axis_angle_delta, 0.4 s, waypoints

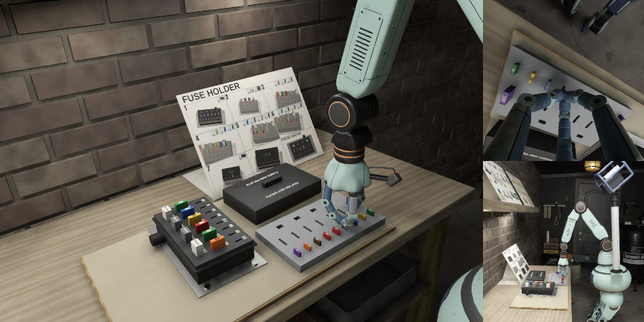R 338 41 56, 0 0 -100, -9 100 0, 0, tips 0 -9 145, 5 6 144, -5 5 144. Base. Camera -175 546 555, 80 -41 -44, -48 -87 -6

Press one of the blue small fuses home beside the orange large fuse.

position: 0.3 0.9 2.3; rotation: 0.00 0.00 1.00 5.3; gripper: 3.0; thumb: 0.0 2.7 -1.9; index: -2.8 -1.9 -2.7; middle: 2.8 -1.9 -2.7
base: 0.0 0.0 0.0
